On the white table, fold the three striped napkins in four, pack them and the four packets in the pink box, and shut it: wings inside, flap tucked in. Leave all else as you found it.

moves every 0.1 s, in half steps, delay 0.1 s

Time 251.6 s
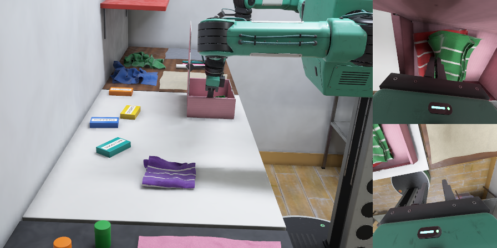C522 R560599698500600500501500600036e636547751 L525636632493599510505490599004e522554538

hold
hold
hold
hold
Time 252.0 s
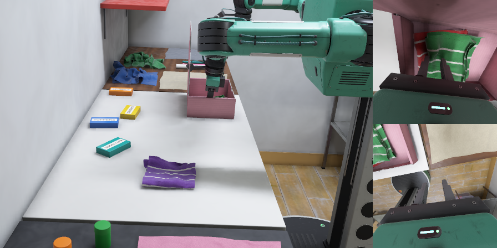C522 R560599698500600500501500600036e636547751 L525636632493599511505490599028e522554538

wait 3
L503484496500500500512
L505470496
L505452493497498499500
L506438490
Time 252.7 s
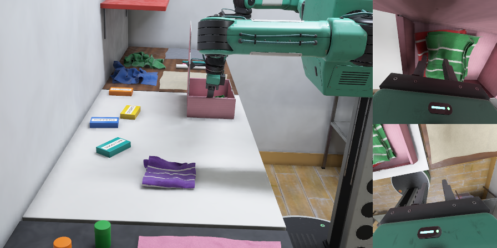C522 R560599698500600500501500600036e636547751 L526632632493599510505490599040e521551537

L507420483491500500500e501444497
L508410476487500500500e504432503
L508414458487500500500
L509432436490500498500
